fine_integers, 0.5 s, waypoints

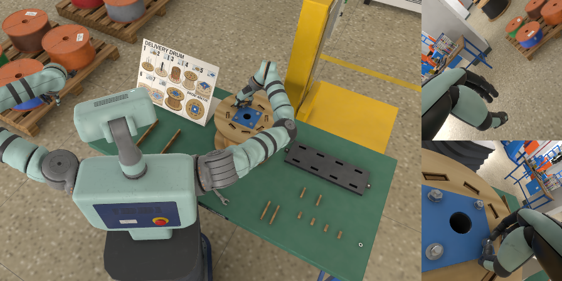R 470 -362 195, 0 -1 -100, -22 98 -1, 3, tips 15 28 90, 15 49 92, 5 38 53. L 398 376 348, 0 0 -100, -41 -91 0, 27, tips 13 -20 104, 18 -59 105, 3 -59 105. Base. Camera -466 -208 1289, 57 -1 -82, -3 -100 -1
47025,-36166,19493,-3402,31222,-207,298,1491,2773,8982,1516,4900,9188,544,3763,5270,39766,37589,34797,30715,-6564,44,2651,1263,-1999,10396,1783,-5891,10513,334,-5929,10513,0,0,0

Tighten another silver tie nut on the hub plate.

47003,-36461,19370,13651,28255,-51,0,1532,3522,8661,1705,3962,8622,547,3744,5290,39821,37652,34809,30595,-6482,37,2657,1270,-1993,10397,1781,-5893,10511,337,-5879,10508,-7,-4,3
